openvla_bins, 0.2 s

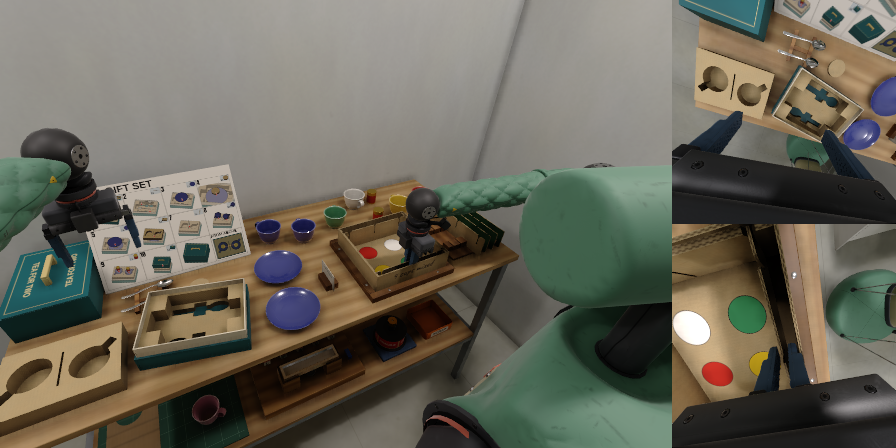R 223 116 1020, -3 81 59, 44 54 -72, 13. L -473 53 689, -2 81 59, 85 -29 44, 110. Base. Camera 755, 2 -81 -59

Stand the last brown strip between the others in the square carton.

128 119 121 128 128 128 30 128 128 128 128 128 128 255 128 128 128
